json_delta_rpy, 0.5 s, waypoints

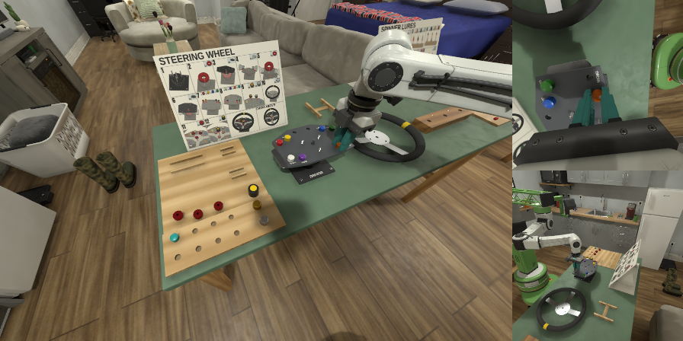R 764 -209 100, 0 0 -100, -100 0 0, 17. Base. Camera 512 166 444, 58 -24 -78, -39 -92 0

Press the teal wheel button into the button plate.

{"arm": {"position": {"x": -0.4, "y": 3.3, "z": 13.3}, "rotation": {"roll": 0.2, "pitch": 0.1, "yaw": -0.6}, "grip": 0.31}, "base": {"forward": 0.2, "left": -0.2, "turn_left": 0.0}}
